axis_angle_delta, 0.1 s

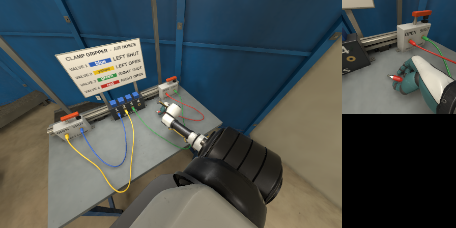R 506 -456 19, 51 29 -81, 48 -88 0, 14, tips 15 26 124, 15 67 126, 7 43 74, -10 40 66, -21 39 59. Base. Head -48 49. Camera 44 -63 688, 44 -49 -76, -74 -67 0

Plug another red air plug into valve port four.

position: -0.1 0.0 -0.6; rotation: -0.54 -0.58 -0.61 0.2; gripper: 1.4; thumb: 0.0 0.0 0.0; index: 0.0 0.0 0.0; middle: 0.0 0.0 0.0; ring: 0.0 0.0 0.0; little: 0.0 0.0 0.0
base: 0.0 0.0 0.0
